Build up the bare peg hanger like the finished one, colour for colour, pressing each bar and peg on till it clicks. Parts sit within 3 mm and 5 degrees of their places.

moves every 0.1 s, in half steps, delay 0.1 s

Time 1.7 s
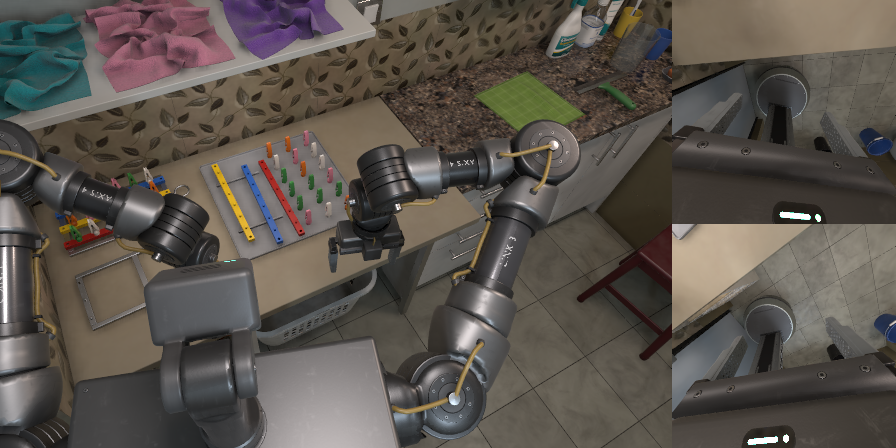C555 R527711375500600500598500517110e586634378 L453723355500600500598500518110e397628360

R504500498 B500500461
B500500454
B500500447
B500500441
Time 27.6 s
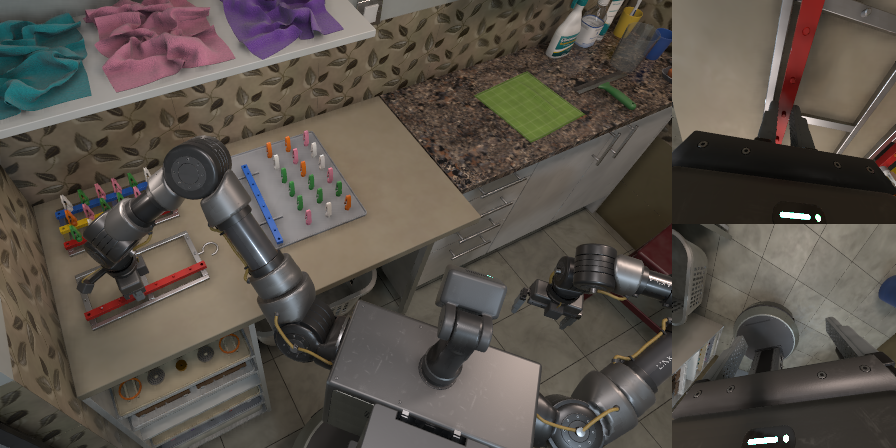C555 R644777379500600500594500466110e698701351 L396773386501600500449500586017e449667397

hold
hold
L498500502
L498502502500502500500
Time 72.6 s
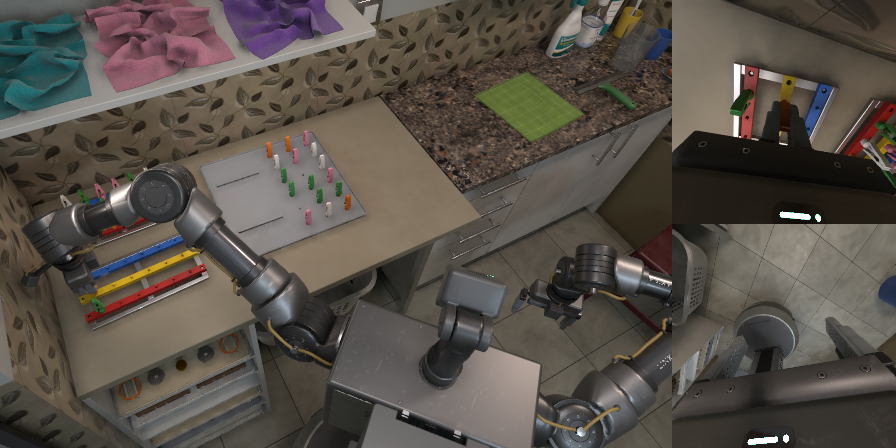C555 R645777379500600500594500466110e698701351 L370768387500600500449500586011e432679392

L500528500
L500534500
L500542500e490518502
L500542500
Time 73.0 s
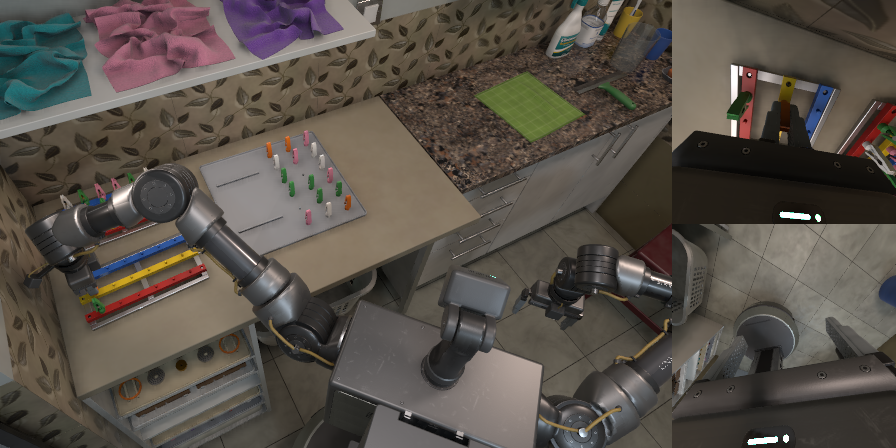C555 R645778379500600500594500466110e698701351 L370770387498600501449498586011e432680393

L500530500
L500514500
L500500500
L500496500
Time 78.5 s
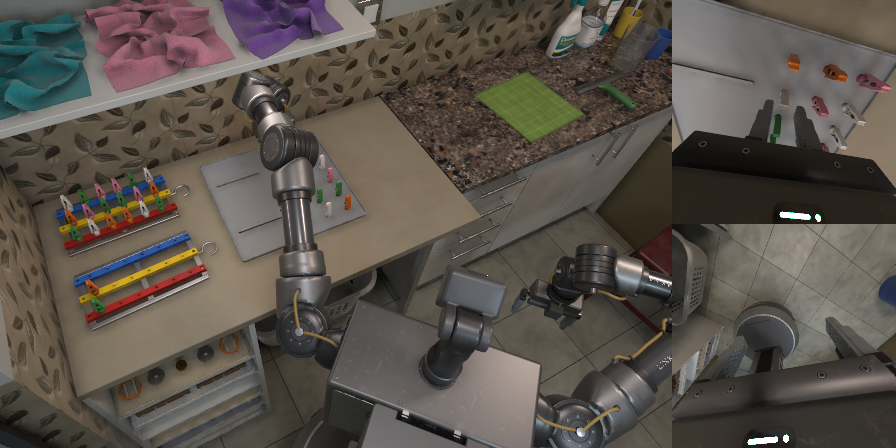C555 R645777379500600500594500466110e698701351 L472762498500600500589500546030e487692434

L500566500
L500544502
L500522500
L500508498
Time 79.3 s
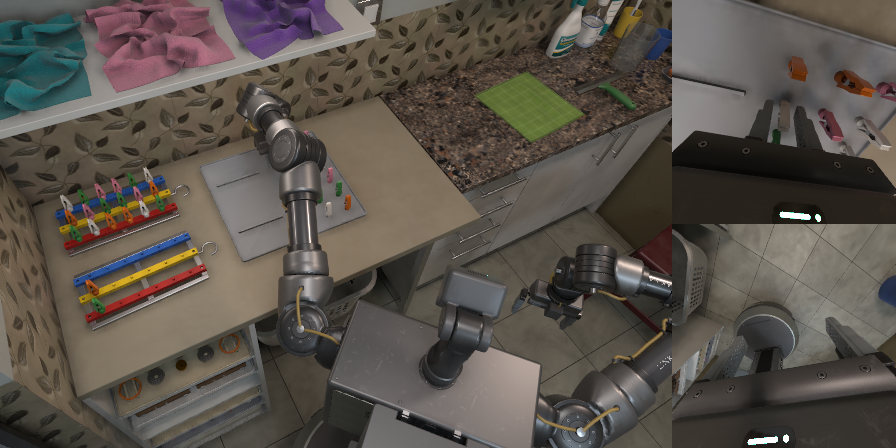C555 R645777379500600500594500466110e698701351 L472775498500600500589500546030e491698437

hold
hold
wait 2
L500498500
L500490500
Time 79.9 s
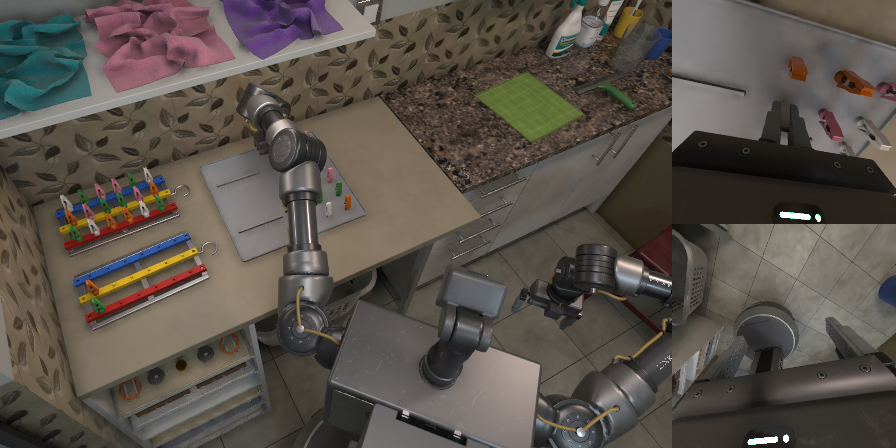C555 R645777379500600500594500466110e698701351 L472775498500600500589500546011e491698437

L498480498
L488472488
L473468475500498500500
L449472455500486500500e508456482
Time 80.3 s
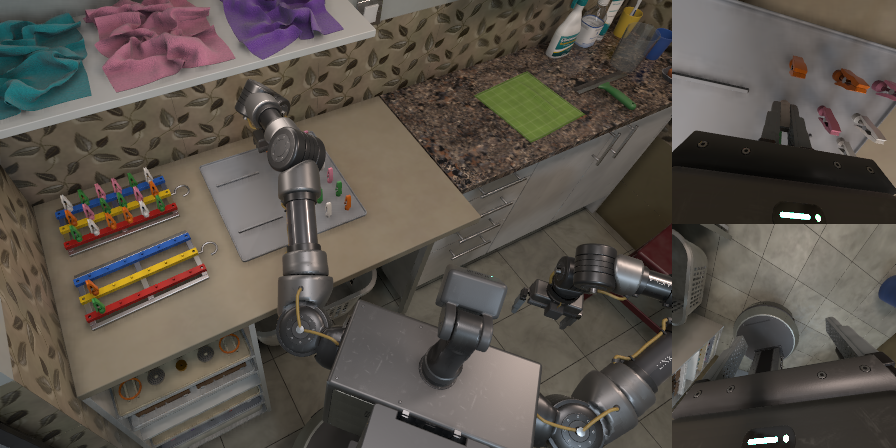C555 R645777379500600500594500466110e698701351 L471771497500600500589500546011e491696436

L428478436500474500500
L414484424500464500500
L412484422498462500500
L410484420498460500500
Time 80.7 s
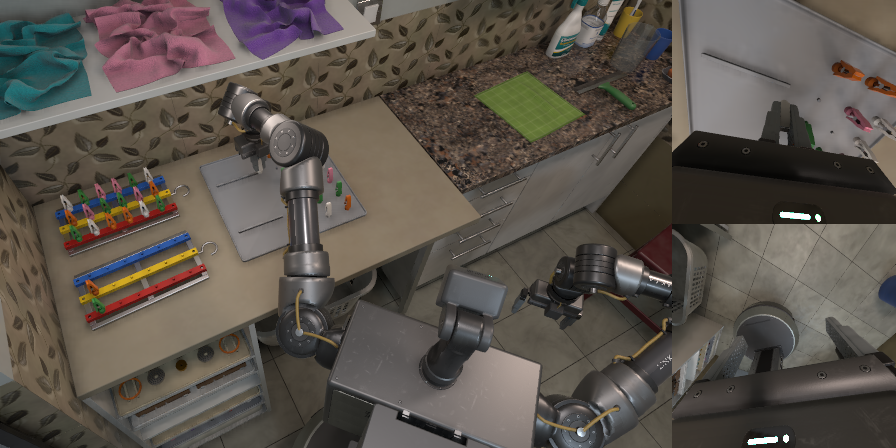C555 R645777379500600500594500466110e698701351 L458767486500600501581499559011e492688433

L412484422500460502500
L412484422500460502500e471470479
L412482422498460500500
L412484422498460500500
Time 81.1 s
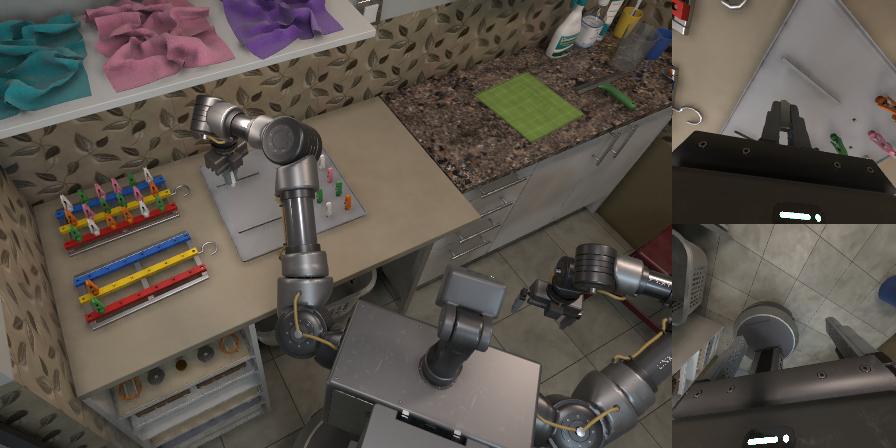C555 R645777379500600500594500466110e698701351 L441764470500600501561499579011e488682429

L410486422500460500500
L412486422500460502500
L412484422498460502500
L412486422498462500500
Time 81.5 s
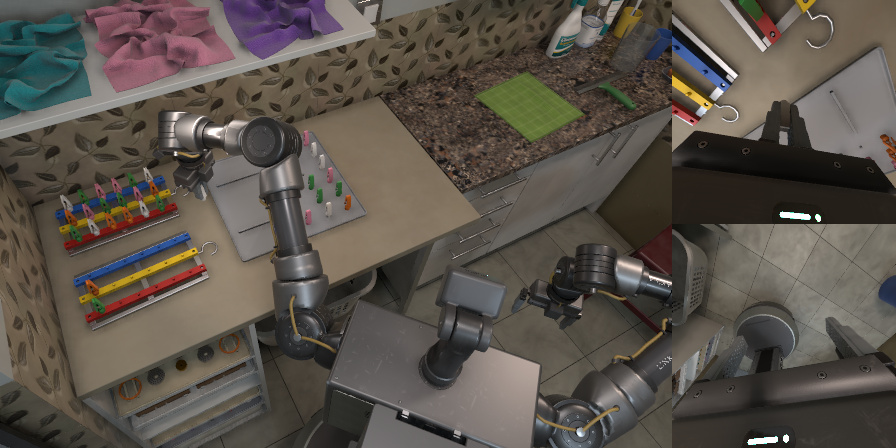C555 R644777379500600500594500466110e698701351 L423761454500600501537499593011e478678424

L412492424500462500500
L412502424500462500500e433490464
L412508424500460500500
L414510422500460500500
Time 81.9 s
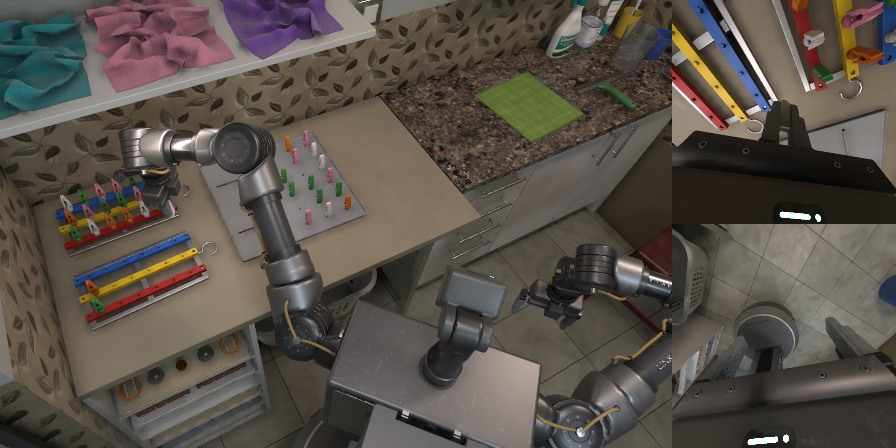C555 R645777379500600500594500466110e698701351 L408759440500600500514500599011e465675417

L412510422500460502500
L412510422498462502500
L412510424498462502500
L412510422500460500500
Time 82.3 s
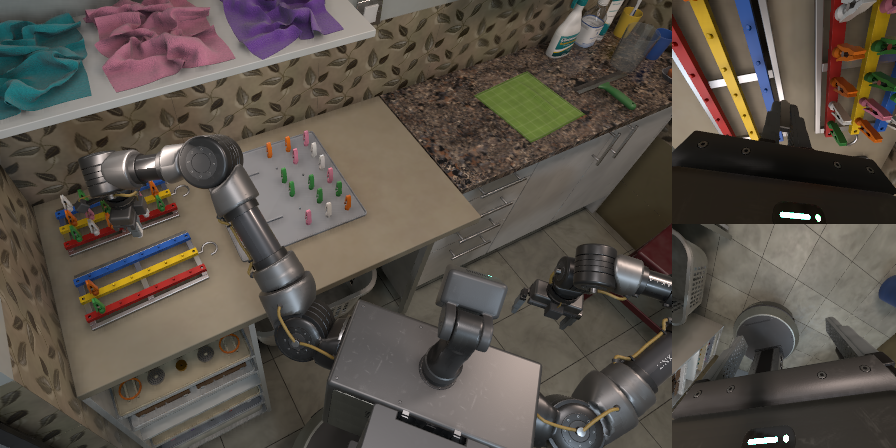C555 R645777379500600500594500466110e698701351 L388761422500600500483500599011e450676409

L414510422500460500500
L416512426500464502500
L424512434500468502500
L445518453500480502500
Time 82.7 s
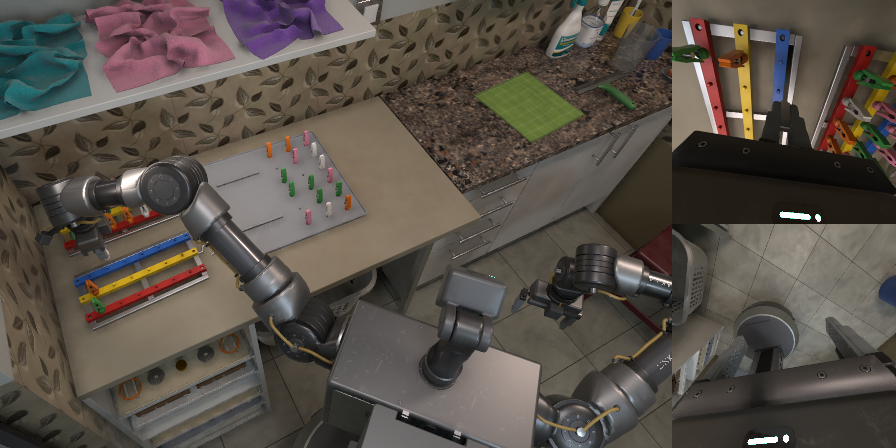C555 R644777379500600500594500466110e698701351 L371763406500600500457500590011e434680396

L467524471
L486518488
L496506496500500500500
hold
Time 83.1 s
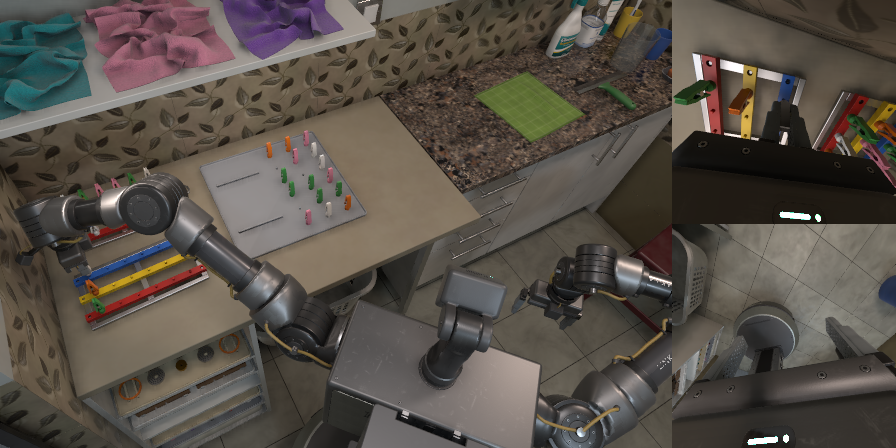C555 R644777379500600500594500466110e698701351 L362767399500600500449500586011e427684389

hold
hold
L500504500
L500508500
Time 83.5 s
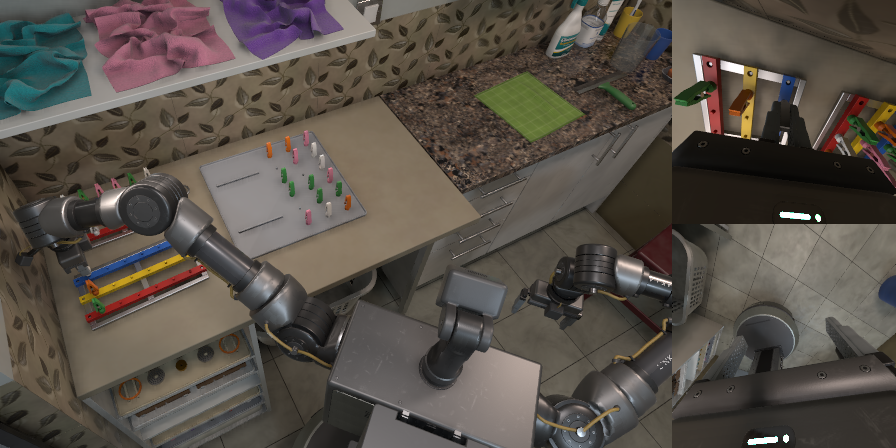C555 R645777379500600500594500466110e698701351 L362767399500600500449500586011e427684389

L500518498
L500528498
L500534500e498512508
L500540500
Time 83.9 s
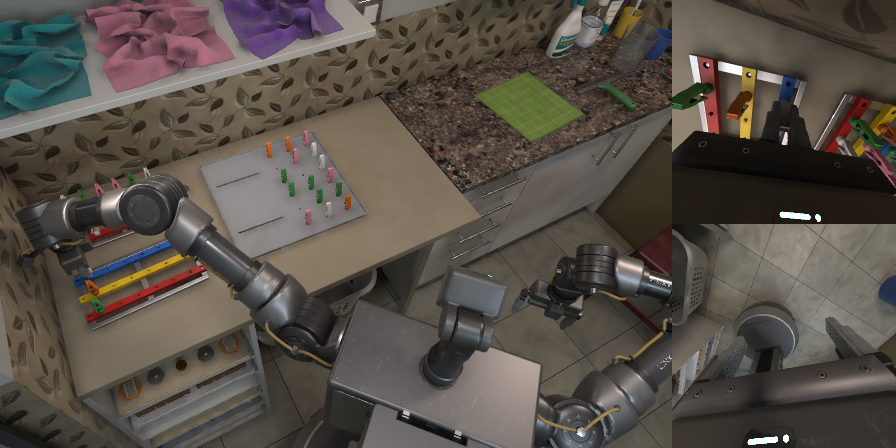C555 R645777379500600500594500466110e698701351 L363769399500600500449499586011e427686390

L500536500
L500532498
L500516498
L500498498
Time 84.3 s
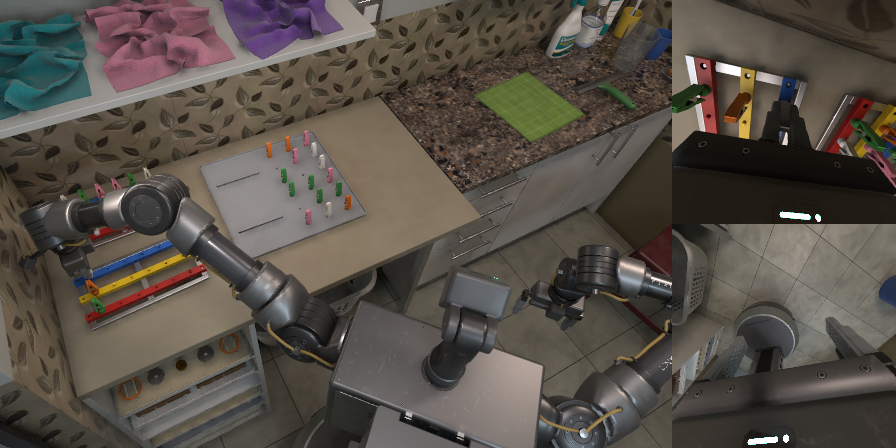C555 R645778379500600500594500466110e698701351 L363770399499600501449499586011e426686390

L500494498
hold
hold
hold
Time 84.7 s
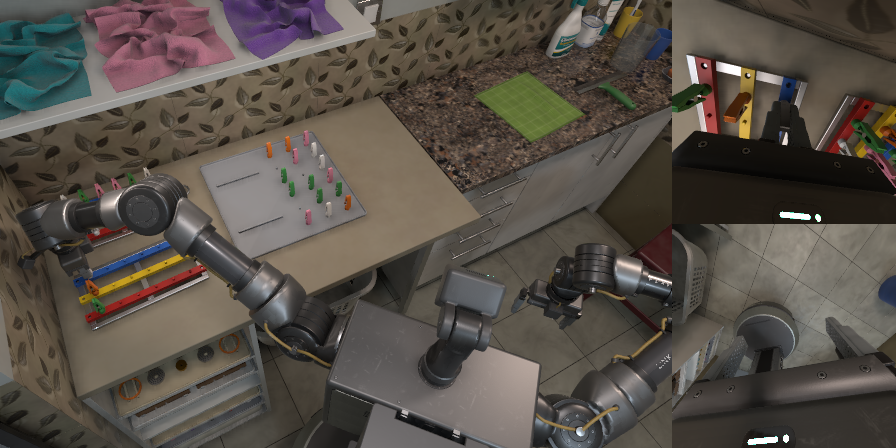C555 R644777379500600500594500466110e698701351 L362770399500600500449500586011e427685389

hold
hold
L500500500
L500502500500500500519
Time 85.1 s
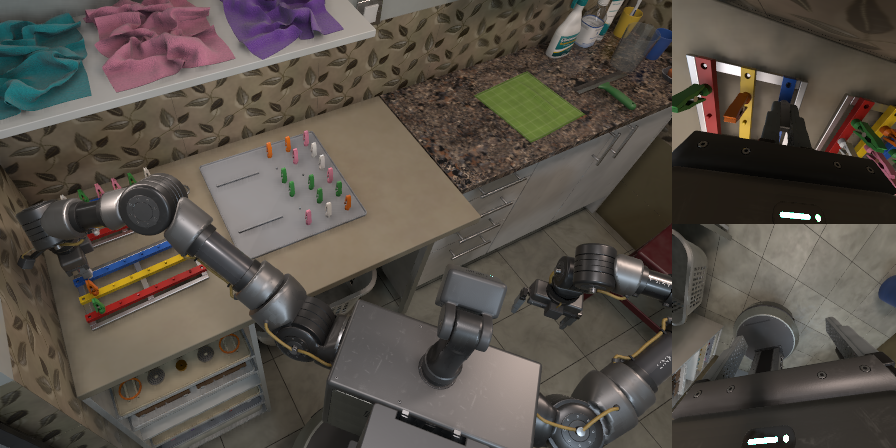C555 R644777379500600500594500466110e698701351 L362770399500600500449500586011e427685390

hold
hold
hold
hold
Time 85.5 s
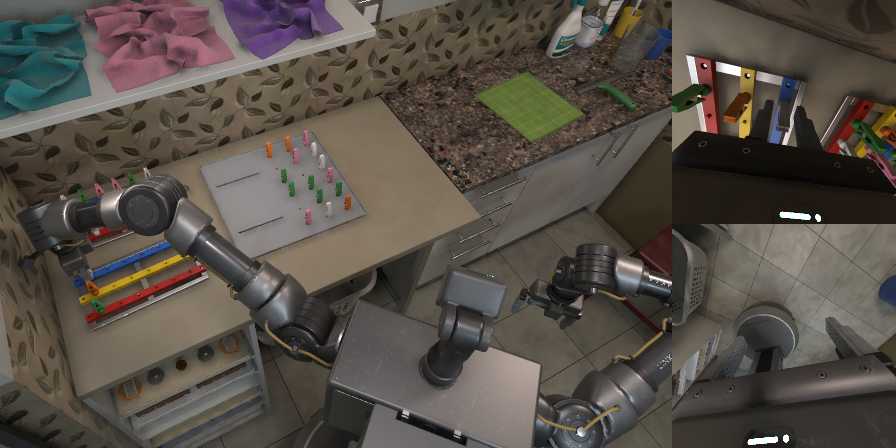C555 R645777379500600500594500466110e698701351 L362770399500600500449500586030e426685390

Le504490494
Le504482486
Le506478482
L500498500e504482484
L500478500e508476482
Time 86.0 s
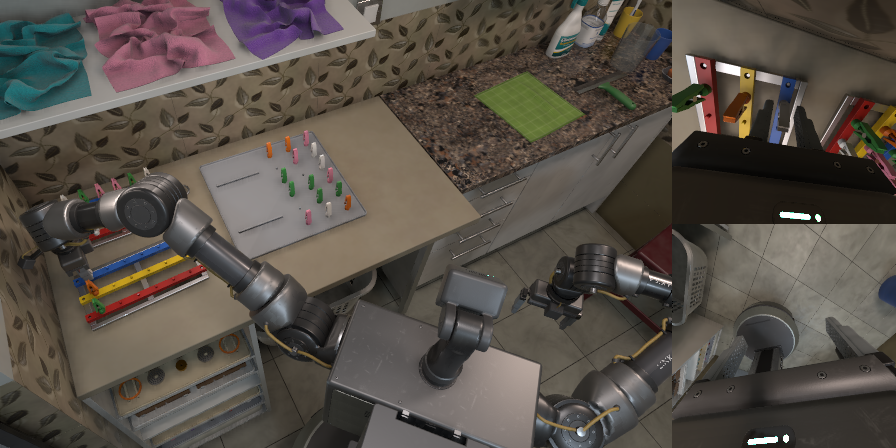C555 R645777379500600500594500466110e698701351 L362770399500600500449500586030e427683387

L500448500
L504430500
L510428502
L534450511500504500500
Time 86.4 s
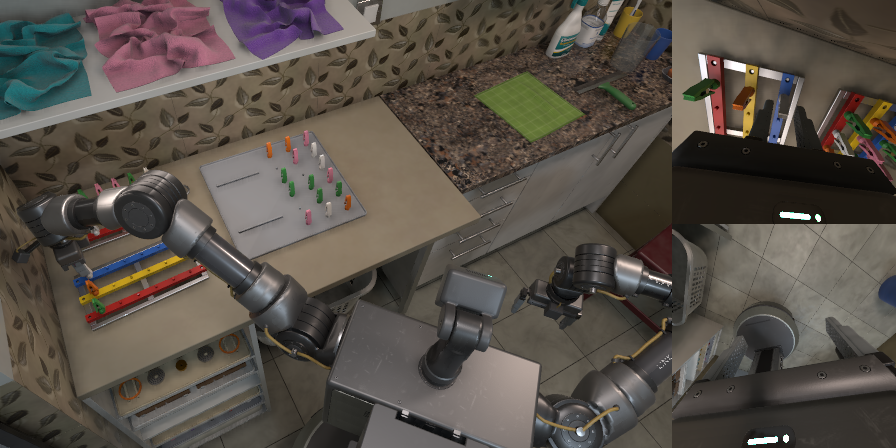C555 R644777379500600500594500466110e698701351 L363762399500600500449500586030e429677383

L559476522500510500500
L587494532500520500500
L605502541500530500500
L613504541500536500500
